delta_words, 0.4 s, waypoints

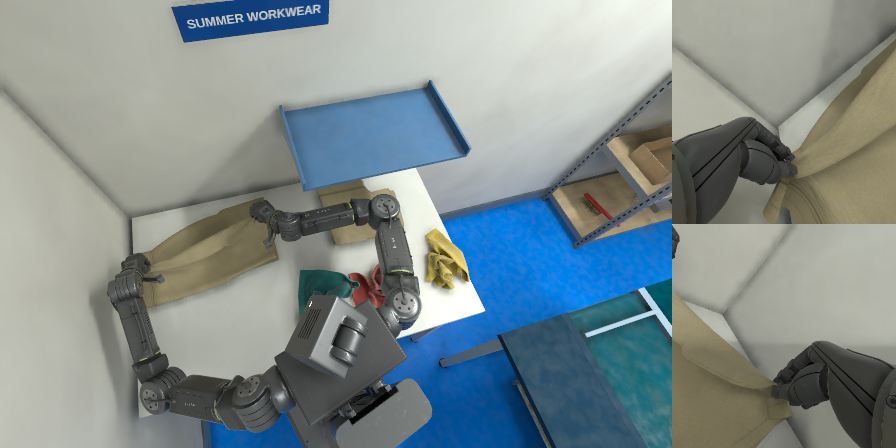R -216 1056 577, -32 91 27, -68 -42 60, 0, tips 14 35 105, 18 47 107, 5 47 106, -11 39 102, -23 39 92. L -555 1104 405, -7 99 16, 39 17 -90, 0, tips 13 -33 105, 18 -45 106, 4 -44 106, -11 -39 103, -24 -40 92. Base. Camera 1214, 5 88 47, 100 -6 0

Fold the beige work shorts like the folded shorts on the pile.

R left 10 down 33 away 34 tipnear 4 cw 5 tipright 4t507545466i497471484m499484491r500501501l500500500 L left 7 down 20 away 23 tipnear 4 cw 2 tipright 2t507454467i497528484m500515491r500501499l500500500 B500500500
